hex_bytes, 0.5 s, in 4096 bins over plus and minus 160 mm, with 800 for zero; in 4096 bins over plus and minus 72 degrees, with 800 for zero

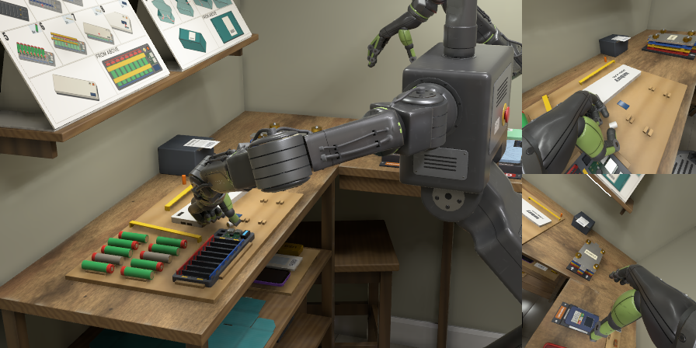R 330 454 2021, 0 100 0, -90 0 43, 96, tips 15 -12 123, 21 106 124, 4 106 125, -13 107 122, -28 104 102. L -92 696 1586, 40 86 31, 61 0 -79, 12, tips 18 -28 107, 18 -66 108, 6 -43 74, -10 -40 66, -21 -39 59. Base. Camera 721, -1 35 94, 100 3 0

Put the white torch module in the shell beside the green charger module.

8008008008008008000008008008008008008008008008008008008008008008007F27F88F7809800807EEB7FF7BE7FF8008427FF800800800800800800800800800800800800
